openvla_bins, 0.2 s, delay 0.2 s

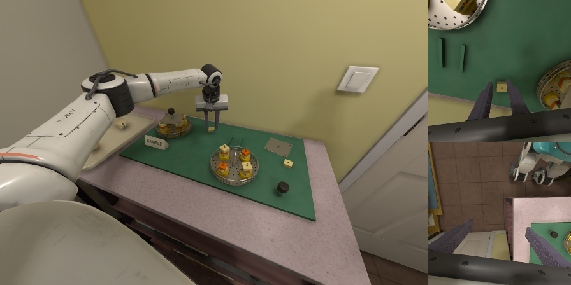R 428 107 137, 0 78 63, -85 -33 41, 128. L -10 -83 701, 0 56 83, -100 6 -4, 33. Base. Head 32 39. Camera 432, 0 -78 -63

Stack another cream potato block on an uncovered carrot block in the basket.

128 128 128 128 128 128 255 126 124 135 129 133 135 66 128 128 128 128 128
